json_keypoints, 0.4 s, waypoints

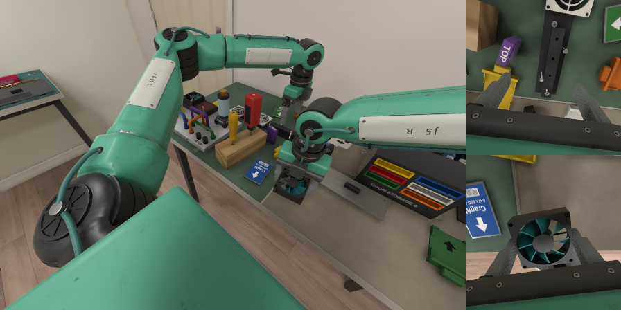R 431 123 77, 0 0 -100, 18 -98 0, 79. L 684 281 111, 0 0 -100, 100 -2 0, 96. Base. Camera 115 57 474, 51 48 -72, 68 -73 0
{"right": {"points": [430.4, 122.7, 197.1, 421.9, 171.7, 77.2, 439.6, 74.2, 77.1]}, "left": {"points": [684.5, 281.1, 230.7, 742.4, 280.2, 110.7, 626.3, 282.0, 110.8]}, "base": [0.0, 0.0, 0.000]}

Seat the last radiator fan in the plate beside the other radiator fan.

{"right": {"points": [437.6, 136.0, 271.4, 408.5, 172.5, 151.4, 466.7, 99.1, 151.5]}, "left": {"points": [684.7, 281.2, 230.6, 742.6, 280.3, 110.5, 626.5, 282.1, 110.7]}}
